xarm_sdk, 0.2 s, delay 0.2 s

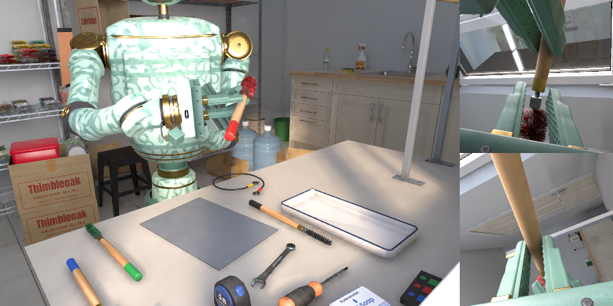R 605 104 340, 9 99 6, -20 7 -98, 15. L 549 126 348, 75 55 37, 3 53 -84, 24. Base. Camera 1294 -78 462, -93 22 -31, 24 97 -2
right.set_servo_cartesian([605.3, 104.1, 340.0, -86.7, 12.1, -4.4])
right.set_gripper_position(116)
left.set_servo_cartesian([549.3, 125.8, 347.7, -66.1, 22.5, -44.0])
left.set_gripper_position(182)
base.move(0.0, 0.0, 0.0)

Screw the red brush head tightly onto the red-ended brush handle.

right.set_servo_cartesian([605.2, 104.3, 340.1, -86.6, 12.1, -4.3])
right.set_gripper_position(0)
left.set_servo_cartesian([547.8, 127.1, 347.9, -66.3, 22.2, -44.1])
left.set_gripper_position(62)
